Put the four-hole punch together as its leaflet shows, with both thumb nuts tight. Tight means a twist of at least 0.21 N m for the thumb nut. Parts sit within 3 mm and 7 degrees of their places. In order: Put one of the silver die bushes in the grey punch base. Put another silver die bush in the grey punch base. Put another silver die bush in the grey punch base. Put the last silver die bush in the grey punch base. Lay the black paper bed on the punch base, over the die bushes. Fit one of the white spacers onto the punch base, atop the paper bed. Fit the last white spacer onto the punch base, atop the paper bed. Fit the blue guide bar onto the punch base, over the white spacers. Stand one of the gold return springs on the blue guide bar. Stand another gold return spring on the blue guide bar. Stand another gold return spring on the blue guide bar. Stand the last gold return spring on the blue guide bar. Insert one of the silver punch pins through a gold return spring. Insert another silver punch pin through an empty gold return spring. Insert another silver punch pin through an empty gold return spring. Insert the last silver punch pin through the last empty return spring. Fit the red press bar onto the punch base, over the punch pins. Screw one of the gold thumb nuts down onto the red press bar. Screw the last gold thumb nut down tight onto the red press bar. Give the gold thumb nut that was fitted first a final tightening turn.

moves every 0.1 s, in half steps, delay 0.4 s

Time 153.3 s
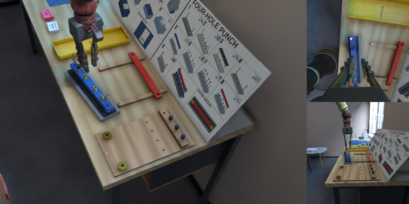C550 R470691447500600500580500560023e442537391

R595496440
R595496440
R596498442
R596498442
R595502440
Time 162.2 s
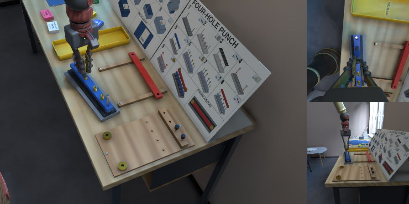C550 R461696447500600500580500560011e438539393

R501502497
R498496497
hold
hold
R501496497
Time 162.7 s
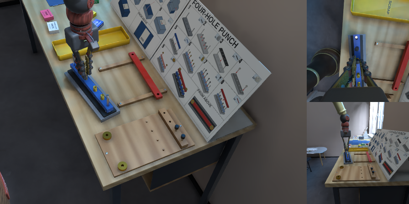C550 R461698447500600500580500560011e438541394

hold
hold
R499496498500500500514
R499496498500500500512
hold
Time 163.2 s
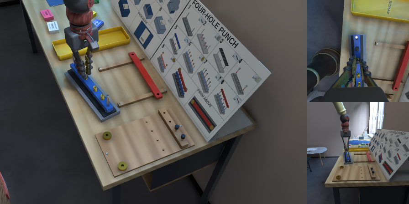C550 R461698447500600500580500560011e438541394

hold
hold
hold
R500490496
R501474494
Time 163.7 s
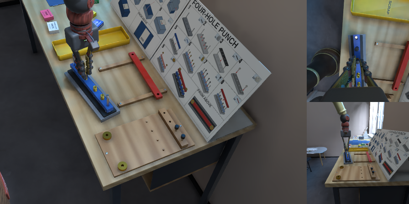C550 R461698447500600500580500560018e438541394

R511464491
R533466477
R558478461
R581486449
R591492443
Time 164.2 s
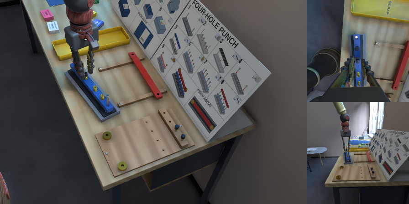C550 R462695447500600500580500560023e438537392

R593496441
R593496441
R592496440
R592496440
R593496441
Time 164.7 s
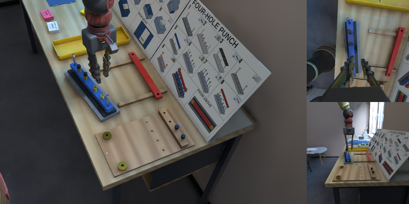C550 R481692436499600500580501560023e451535384

R593496441
R593498441
R593500441
R593500441
R591502443
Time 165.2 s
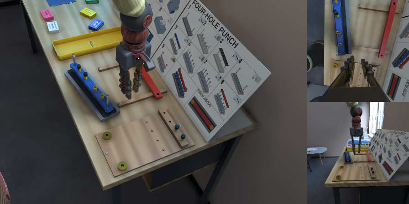C550 R506692421499600500580501560023e466537374

R582508446
R568514457
R540522473
R516520488
R502510496
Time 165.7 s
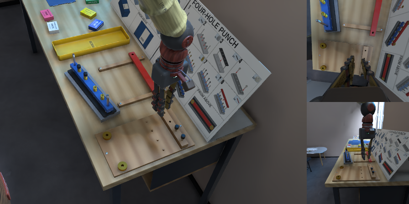C550 R531693406499600500580501560023e479543364

hold
hold
hold
hold
hold
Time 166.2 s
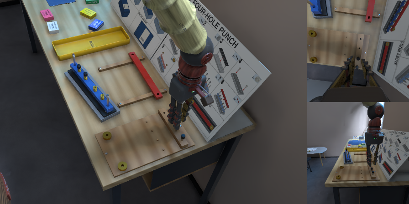C550 R539698401499600500580501560023e483547362

hold
R501512497
R501530497
R499536498
R500526500
R499512498
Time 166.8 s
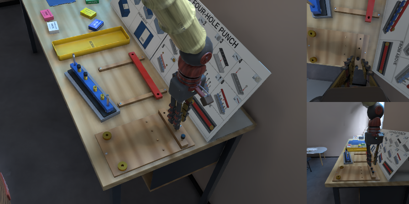C550 R539698401500600500580500560023e483548362

hold
hold
R498496497500500500483
hold
hold
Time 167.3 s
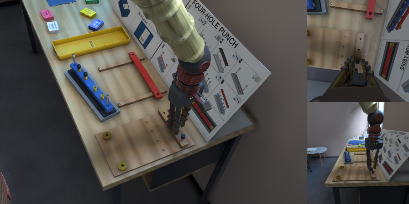C550 R539705402500600500580501560023e484554363

hold
hold
hold
hold
hold
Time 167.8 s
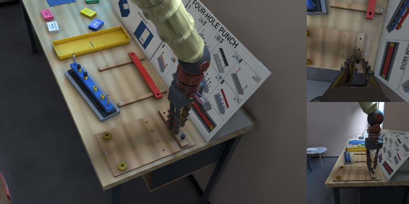C550 R539705402500600500580501560020e484554363

hold
hold
hold
hold
R500474496
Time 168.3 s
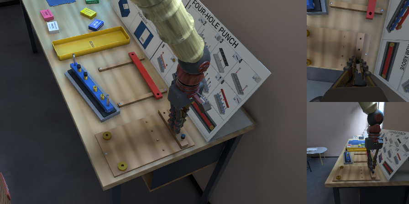C550 R539705401500600500580501560011e484554363

R496448498
R484424505
R464418513
R439426527
R416444539
R403466545
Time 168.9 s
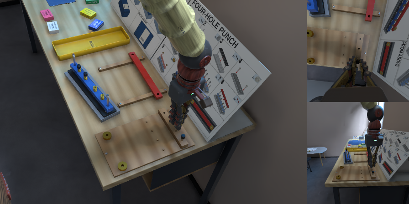C550 R538696402500600500580500560011e482546362

R400478548
R399486547501500502500
R398490545
R397494546
R397498546
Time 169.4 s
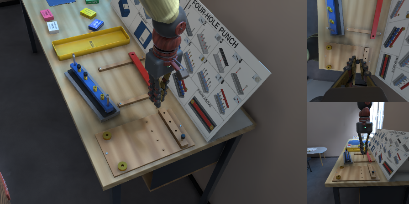C550 R516684413500600499580500560011e468531368

R398500548
R399502547
R404504543
R417508538
R446516522
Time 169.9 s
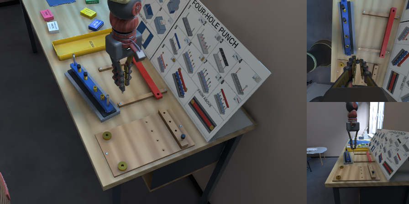C550 R489683426501600500580500560011e453527377

R473520510
R491514501
hold
hold
hold
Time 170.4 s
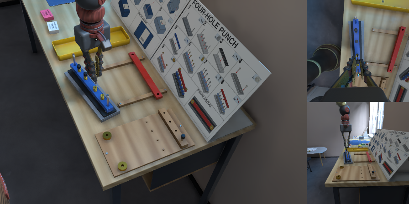C550 R471687434500600499580500560011e444529384

hold
hold
hold
hold
hold
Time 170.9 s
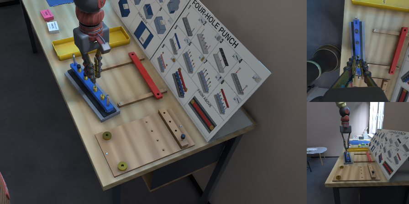C550 R471688434500600500580500560011e444529385

R501498497
R501502497
R501506497
R501506497
R500506496
R500506496
R498508497
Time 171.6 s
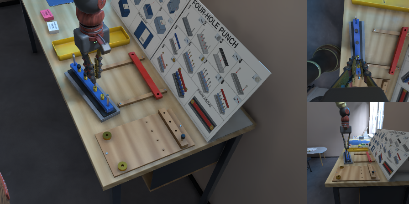C550 R471689434500600500580500560011e444530385

R499508498
R499506498
R501506497
R500506496
R498506497
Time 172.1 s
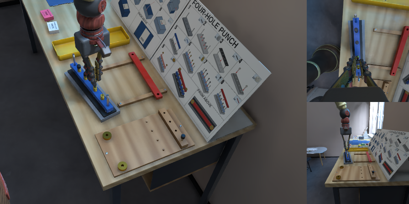C550 R471692434500600500580500560011e445533386

R499504498
R499502498
R501500497
R500500496
R498500497
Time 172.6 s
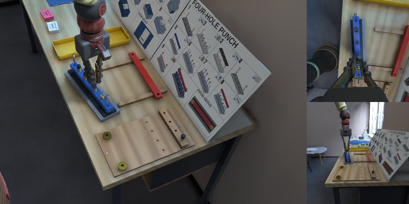C550 R471695434500600500580500560011e445535387

R498500497
R499500498
R499502498
R501504497
R501506497
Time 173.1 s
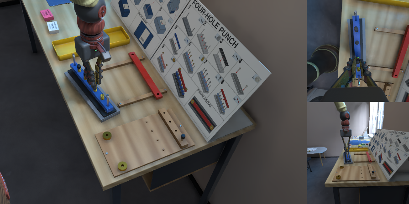C550 R471696434500600500580500560011e445536387

R499506498
R498506497
R498504497
R498496497
hold
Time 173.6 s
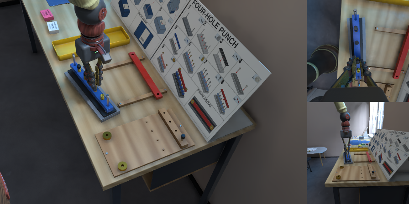C550 R471698434500600500580500560011e446537387

hold
R501496497
hold
hold
R499496498500500500514
R498496497500500500512
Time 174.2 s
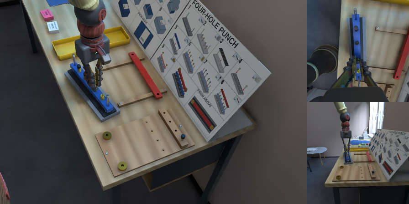C550 R471698434500600500580500560011e446538388

hold
hold
R501496497
hold
hold
hold
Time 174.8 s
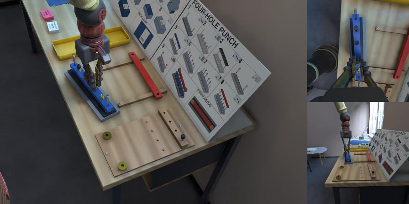C550 R471698434500600500580500560013e445537388

R499494498
R499478498
R502460496500502500500
R523448483500504500500
R545448470500506500500
R569458456500508500500
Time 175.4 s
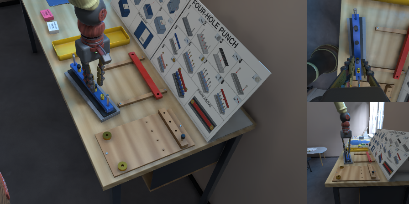C550 R471697434500600500580500560023e445536387

R584470450500508500500
R589480446500508500500
R588488445500508500500
R588492445499508498500
R588492445499510498500
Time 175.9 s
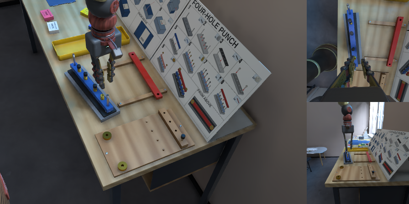C550 R485686426500600500583500556023e452528379

R590494444499510498500
R590498444499508498500
R591502445499508498500
R588504445500508500500
R589508446500508500500
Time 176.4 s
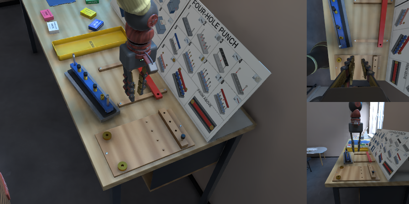C550 R509684412499600500588500548023e465529369

R586514446499510498500
R577530449499510498500
R566540458501508497500
R541544472
R518540487501502497500
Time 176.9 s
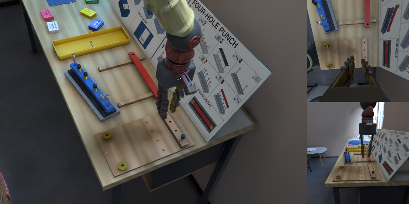C550 R533687398499600500591501541023e479536360

R502524496
hold
hold
hold
hold
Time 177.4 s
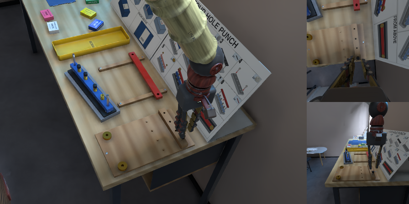C550 R543698392499600500593501538023e486547357

hold
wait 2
R499512498
R500528500
R499534498
R502526499
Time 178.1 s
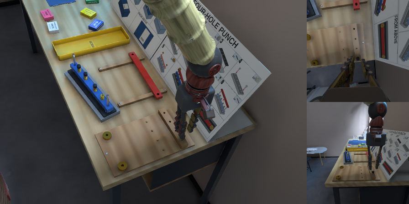C550 R543698392500600500593500538023e486547357

R501512497
hold
hold
R498496497500500500483
hold
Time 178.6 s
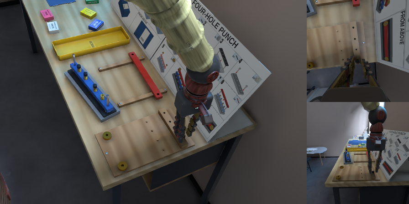C550 R544705393500600500593500538023e487553358

hold
hold
hold
hold
hold
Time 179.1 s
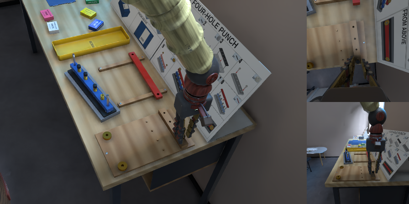C550 R543705392500600500593500538022e487553358

hold
hold
hold
R499476498
R499452498
